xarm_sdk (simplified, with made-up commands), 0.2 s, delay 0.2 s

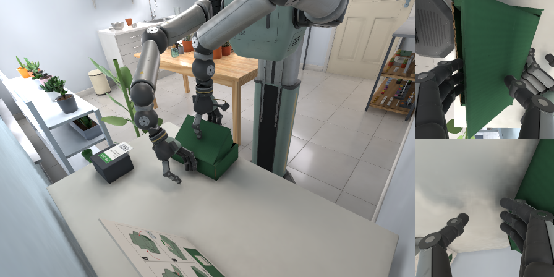R 612 18 836, -11 47 -88, -99 -11 7, 51, tips 0 -35 145, 23 32 147, 0 33 147, -23 33 147. L 458 0 929, 8 0 -100, 100 6 8, 63, tips 0 41 145, 23 -41 147, 0 -40 147, -23 -40 147. Base. Camera 949 490 1386, -58 -57 -58, -66 75 -9
right.set_servo_cartesian([611.9, 18.1, 836.2, 175.6, 28.6, -85.8])
right.set_gripper_position(342)
right.move_thumb(0.0, -35.5, 145.5)
right.move_index(23.0, 32.1, 146.7)
right.move_middle(0.0, 32.9, 147.1)
right.move_ring(-23.0, 33.1, 147.1)
left.set_servo_cartesian([458.4, 0.3, 928.8, 175.4, 0.2, 93.2])
left.set_gripper_position(428)
left.move_thumb(0.0, 40.8, 144.9)
left.move_index(23.0, -40.5, 147.2)
left.move_middle(0.0, -40.3, 147.0)
left.move_ring(-23.0, -40.4, 147.0)
base.move(0.0, 0.0, 0.0)

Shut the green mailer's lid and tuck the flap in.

right.set_servo_cartesian([611.4, 18.7, 836.0, 175.6, 28.6, -86.0])
right.move_thumb(0.0, -35.1, 145.4)
right.move_index(23.0, 36.1, 146.7)
right.move_middle(0.0, 32.8, 147.1)
right.move_ring(-23.0, 33.0, 147.1)
left.set_servo_cartesian([454.1, 0.3, 909.0, 165.4, 0.1, 92.8])
left.set_gripper_position(402)
left.move_thumb(0.0, 40.4, 144.9)
left.move_index(23.0, -36.7, 147.1)
left.move_middle(0.0, -37.3, 147.1)
left.move_ring(-23.0, -36.6, 147.0)
base.move(0.1, 0.0, 0.0)
